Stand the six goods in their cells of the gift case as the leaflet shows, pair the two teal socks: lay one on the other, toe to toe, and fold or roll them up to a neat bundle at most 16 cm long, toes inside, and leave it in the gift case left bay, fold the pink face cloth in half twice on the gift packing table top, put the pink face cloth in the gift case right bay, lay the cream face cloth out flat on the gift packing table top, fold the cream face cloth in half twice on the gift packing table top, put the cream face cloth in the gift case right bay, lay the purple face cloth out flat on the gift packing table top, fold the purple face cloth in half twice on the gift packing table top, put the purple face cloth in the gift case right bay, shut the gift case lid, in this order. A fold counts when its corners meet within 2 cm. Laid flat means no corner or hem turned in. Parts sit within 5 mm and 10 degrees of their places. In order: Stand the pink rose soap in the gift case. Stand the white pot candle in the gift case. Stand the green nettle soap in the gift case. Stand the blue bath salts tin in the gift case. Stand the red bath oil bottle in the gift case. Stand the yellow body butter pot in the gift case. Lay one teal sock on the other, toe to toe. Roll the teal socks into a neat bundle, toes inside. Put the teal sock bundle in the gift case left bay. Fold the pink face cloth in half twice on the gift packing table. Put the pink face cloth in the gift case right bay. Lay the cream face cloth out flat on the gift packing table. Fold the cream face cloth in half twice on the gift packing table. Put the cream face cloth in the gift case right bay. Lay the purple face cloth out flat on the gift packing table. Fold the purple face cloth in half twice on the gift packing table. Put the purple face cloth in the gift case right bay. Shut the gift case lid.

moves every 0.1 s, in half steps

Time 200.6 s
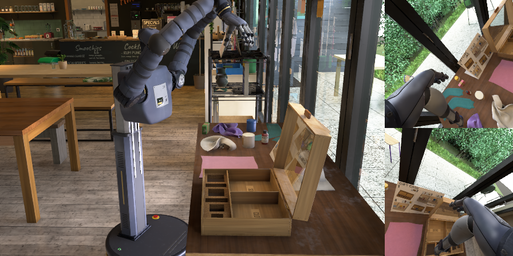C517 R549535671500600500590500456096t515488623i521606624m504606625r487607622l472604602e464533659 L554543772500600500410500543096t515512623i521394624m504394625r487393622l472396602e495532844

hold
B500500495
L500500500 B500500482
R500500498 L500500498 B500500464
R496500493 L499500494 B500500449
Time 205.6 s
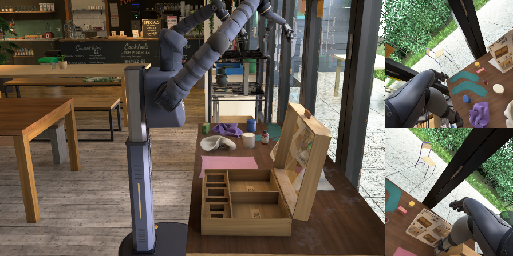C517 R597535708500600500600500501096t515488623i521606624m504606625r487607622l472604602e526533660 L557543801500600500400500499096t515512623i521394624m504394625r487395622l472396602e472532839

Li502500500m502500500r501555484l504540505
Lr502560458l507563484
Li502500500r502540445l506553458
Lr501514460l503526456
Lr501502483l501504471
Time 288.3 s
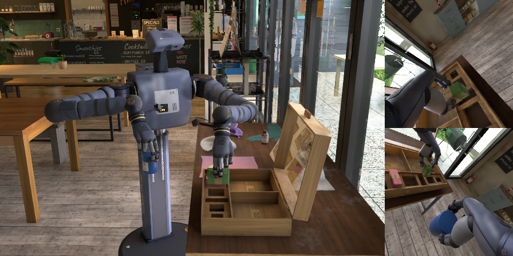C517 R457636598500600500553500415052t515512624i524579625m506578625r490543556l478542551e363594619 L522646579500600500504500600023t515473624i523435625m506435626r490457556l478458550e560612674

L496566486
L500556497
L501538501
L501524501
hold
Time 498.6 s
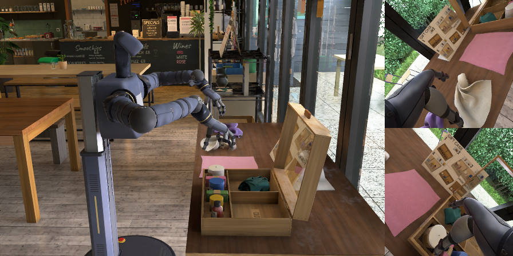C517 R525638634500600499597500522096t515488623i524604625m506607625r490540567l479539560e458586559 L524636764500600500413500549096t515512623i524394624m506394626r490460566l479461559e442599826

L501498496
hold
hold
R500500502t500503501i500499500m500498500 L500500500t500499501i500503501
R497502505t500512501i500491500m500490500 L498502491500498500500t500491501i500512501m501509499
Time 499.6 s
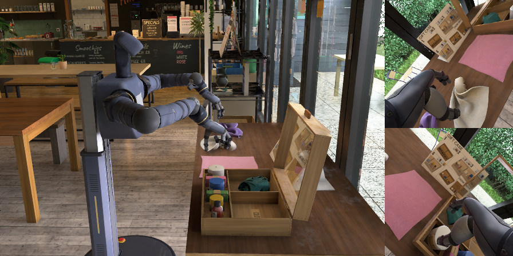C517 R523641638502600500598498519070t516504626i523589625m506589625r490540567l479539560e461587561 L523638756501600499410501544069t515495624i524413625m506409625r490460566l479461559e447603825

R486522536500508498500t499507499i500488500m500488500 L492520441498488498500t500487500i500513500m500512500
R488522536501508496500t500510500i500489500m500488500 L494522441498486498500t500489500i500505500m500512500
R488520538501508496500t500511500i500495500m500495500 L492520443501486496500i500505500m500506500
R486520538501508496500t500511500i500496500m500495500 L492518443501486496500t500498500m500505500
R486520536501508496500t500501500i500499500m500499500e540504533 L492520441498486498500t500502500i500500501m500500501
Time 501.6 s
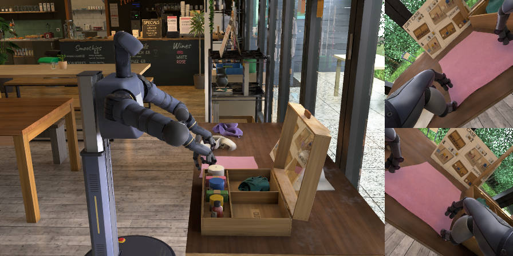C517 R511674660508600500600492503034t515523624i523571625m506572625r490540566l479539560e484606581 L513673713508600499401508511034t515478624i524429625m506429625r490460566l479461559e474638796

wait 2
R500500500
hold
L500500500
R500504500 L500504500
R500508500 L500508500
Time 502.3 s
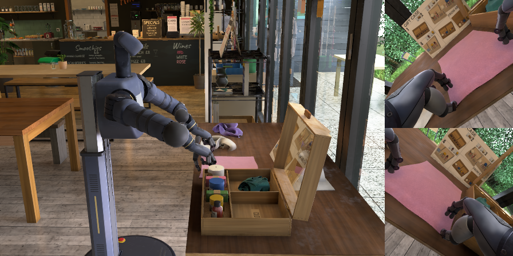C517 R510675660508600500600492503034t515523624i523571625m506572625r490540566l479539560e484607581 L512675713508600499401508511034t515478624i524429625m506429625r490460566l479461559e473639796

R498514500 L498514500
R498518500 L498520500
R498520500 L498520500
R498520500 L498518500
R498514500 L500514502
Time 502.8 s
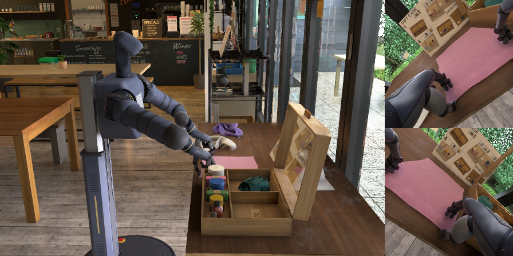C517 R510679660508600500600492503034t515523624i523571625m506572625r490540566l479539560e483610581 L512679713508600499401508511034t515478624i524429625m506429625r490460566l479461559e472640796

R498508502 L500510500
R500506502t500499500
Lm500499500
hold
Rt501498500
Rt501502500i500496500m500496500 Lt500497501i500503500m500504500
R502506498500500498500t501503500i500495500 L502506500500500498500t500496500i500504500m500505500
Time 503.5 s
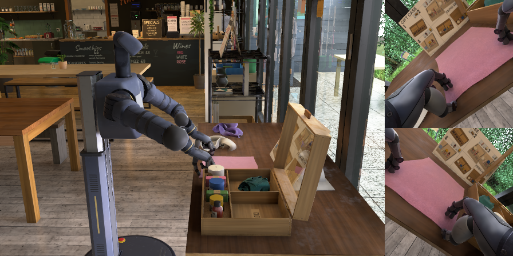C517 R510680660508600500600492503032t514523624i523571626m506571625r490540566l479539560e484611581 L512680713508600499401508511033t515477624i524429625m506429625r490460566l479461559e471640796

R506504499i500495500m500495500 L506506501i500504500m500505500
R508506500498500498500i500494500m500495500 L508508500499500496500t500494500i500504500m500505500
R510506500499500496500t500503500i500494500m500495500 L510508500i500504500m500505500
R508506500501500496500i500495500m500496500 L508508502501500496500i500504500m500505500
R508506500501500494500t500504500i500494499m500495500 L510510502501500494500t501493500i500504500m500505500
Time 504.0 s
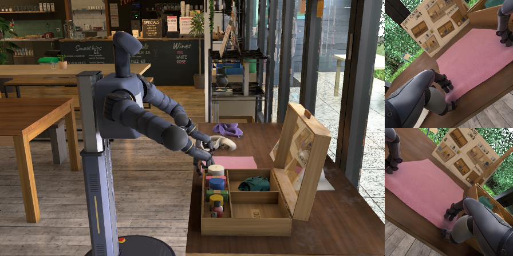C517 R511680660511599501599489503023t514525624i523562626m506564625r490540566l479539560e483611581 L513679713511599499401511511024t515475625i524436625m506437625r490460566l479461559e471641797

R509506498499500494500i500494499m500495500 L508510500499500494500t500493500i500504500m500505500
R508506500500500492500t500504500i500495500m500495500 L508510500500500492500t501492499i500504500m500505500
R510508500500500490500t500504500i500496500m500495500e503504505 L508510500500500490500t501491499i500505500m500505500
R508508500500500490500t501504500i500496500m500495500 L508510500498500489500t500492499i500505500m500505500e495502503
R509510498499502487500t501505500i500495500m500495500 L508510502499500485500i500505500m500506500e493502505
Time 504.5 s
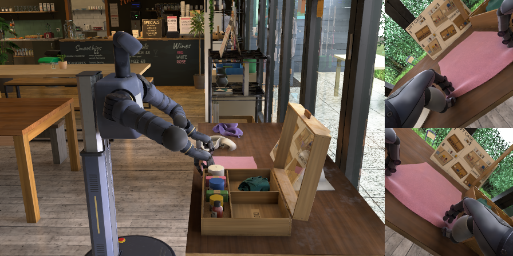C517 R512679660518598501598482504012t514528624i524555625m506556625r490540566l479539560e484612582 L514680713518598498402518511008t515467624i524442625m506444626r490460566l479461559e470641797

R509510498499502484500t501505500i500496500m500495500 L508510502499500484500t500496500i500505500m500506500
Rt500504501i500495500m500495500 Lt500496500i500505500m500506499
Rt500504501i500495499m500495500 Li500506500m500507499
R504510499500500498500t500504501i500495499m500494500 Lt500499500i500506499
Rt500506500 Li499507498m499503498
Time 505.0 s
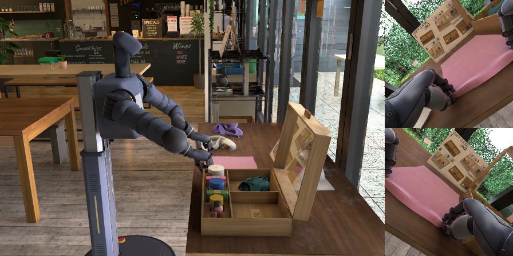C517 R513679660526597501597474503003t515533625i524551626m506551626r490540566l479539560e483614582 L515679713526597497404526511003t515465625i525447626m507448627r490460566l479461559e469642798

Rt501505499m500498499 L504512501t501489497i498506498m499507496
Rt501513497i498494498m499494497r500500499l500501499 Lt502481494i497508497m498510494r500500497l501499498
Rt502520493i496491496m499490494r500500497l501500497 Lt503475491i496511495m498513493
R507510497t503525491i495488495m499487493 Lr500500497l501499497
R507504497r500500497l501501497 L504504501r500500497
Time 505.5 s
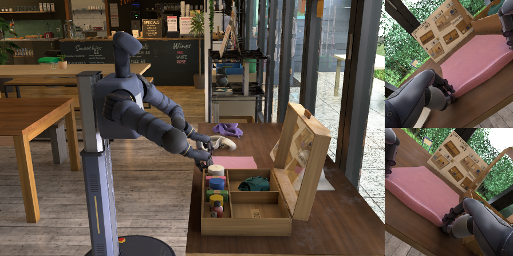C517 R513679660526597501596474503000t514535625i524550626m506550626r490540564l479539557e483614582 L515679712526597497404526511000t515464625i523449626m502452625r490460563l479460557e469642798

R505496497r500500497l501501497 L504496501r500500497l500500498
R505484497500500502500m502489494r500500497 L506484501r500500497l500500498
R506472499r500500497l500500498 L506470501r500500497l500500498
R508462500499500504500r500500497l500500498 L510462500500500502500l500499498
R515458499499500506500l500500498e505464495 L515460499501500506500r500499497l500499498
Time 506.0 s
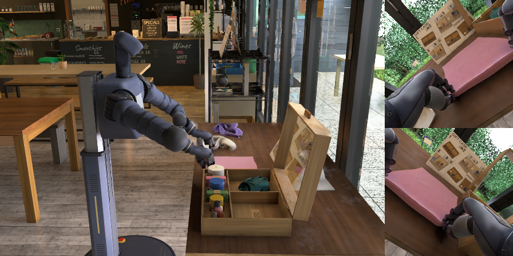C517 R515674660524597501597476503000t514535625i523550625m505548626r490540560l479540554e483610581 L517674713524597497404525511000t515463625i523448626m502452625r490460559l479460554e471640797

R523460499500500508500r500501497l500501498e505458497 L523460499502500509500l500499498
R529462498500500510500 L529462498502498511500l500499498
R533466497499500512500l500501499 L533466497501500513500r499499499
R535468497499500512500r499501499l500501499 L535468497501500513500l500499499
R539472498499500514500 L539472498501500515500r499499499
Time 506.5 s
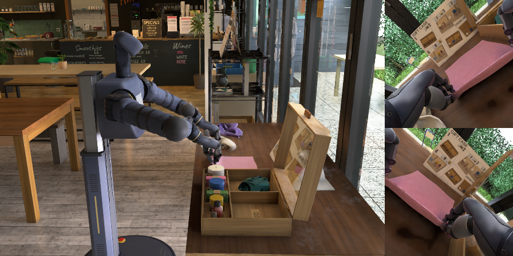C517 R522664659515599500599485503000t514535625i523549625m505548626r490541557l478541551e484600580 L524664712514599499402514511000t515463625i523448626m502452625r490458557l478458551e479634794

R542476497499500516500r499502499 L541476499501500515500r500498499e532474486
R544478497501500516500 L543478499501500515500
R546480498501500516500 L546480498502500517500
R546484498499500516500e512476513 L546486498502500517500e519490486
R546490498499500516500e513478515 L546490498501500516500e524486476
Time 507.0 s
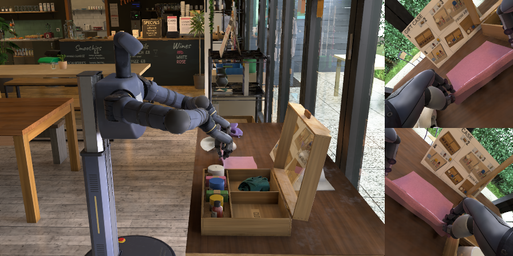C517 R533659659500600500600500503000t514535625i523549625m505548626r490543556l478542551e486594582 L535659712501600500401501511000t515463625i523449626m502452625r490457556l478458551e486629789

R546494498501500516500e513484517 L544494497501500516500e525482477
R546496498501500516500 L546496498503500515500
R546498498499500514500 L546498498503500515500
R546502498499500514500 L546502498501500516500
R546506498501500516500 L546506498501500516500
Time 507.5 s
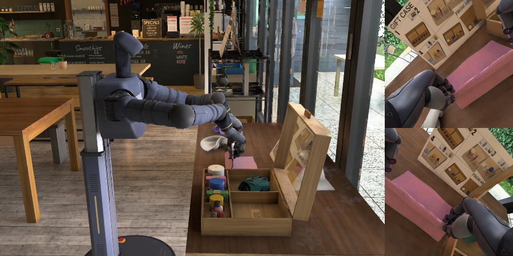C517 R546658658484599499599516503000t514534625i523549625m505548626r490543556l478542551e490592588 L547658711483599502402483511000t515463625i523449626m502452625r490457556l478458551e493625782

R544508497501500516500 L546510498503500515500
R537512498499500514500 L539512498501498513500
R529512498500500510500 L529510498502498511500
R519510498499500506500 L519508498501500506500
R513504499499500504500 L512506501
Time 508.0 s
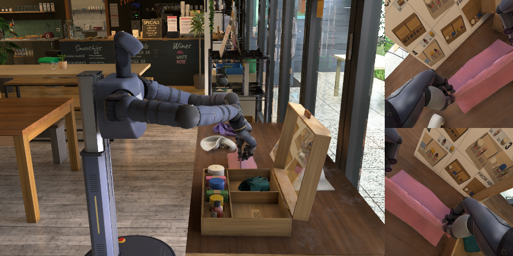C517 R554661658472596499596528503000t514534625i523549625m505548626r490543556l478542551e494594594 L556661710471596503405471510000t515463625i523449626m502452625r490457556l478458551e498623774

R506502499 L506502501500500500500
L502500500
hold
hold
hold
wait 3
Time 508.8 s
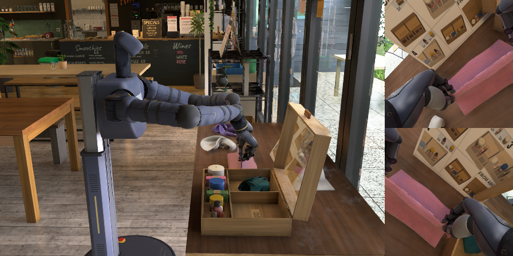C517 R555661658471596499596529503000t514534625i523549625m505548626r490543556l478542551e495594595 L557661710471596503405471510000t515463625i523449626m502452625r490457556l478458551e498623773

R504502499500500502500 L504502501500500502500
R508506500 L508506500501500504500
R512512501501500504500 L515510499501500504500
R519516498501500506500 L518516500501500506500
R523520499498500508500 L523520499500500508500
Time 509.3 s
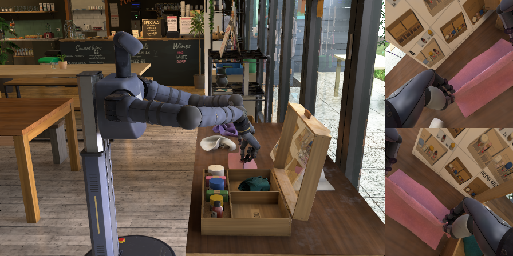C517 R558663657468595499595532503000t514534625i523549625m505548626r490543556l478542551e496596598 L560663710468595504406468510000t515463625i523449626m502453625r490457556l478458551e499623770

R525524499498500508500 L525524497500500508500
R525526499500500508500 L523526497501500506500
R521528498500500508500e512512531 L521528498501500506500
R517530498501500506500 L518530500501500506500
R513532499499500504500 L514532501501500504500
